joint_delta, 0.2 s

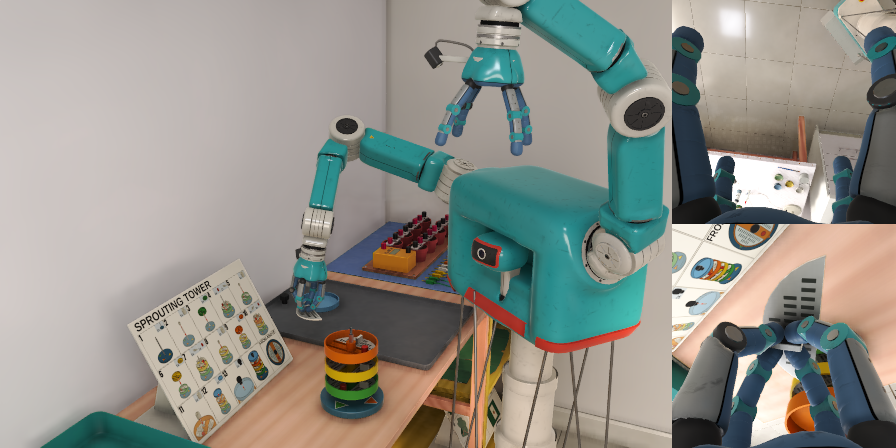R joints 100 71 -116 115 86 -51 -70, 445 -313 188, 19 -1 -98, -67 73 -13, 6, tips 0 -9 122, 10 0 122, 0 10 123, -11 0 122. L joints 161 52 -145 49 -29 116 -82, 394 335 715, 9 0 -100, 0 -100 0, 126, tips 0 73 123, 73 0 123, 0 -73 123, -73 0 123. Torso joints 523. Base. Camera 974 1163 916, -37 -88 -31, -92 39 -2

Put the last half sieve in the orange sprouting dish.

R518441530486534491463494t500509495i486500491m500485491r513500492 L498498501495500503498500 T499 B500500500
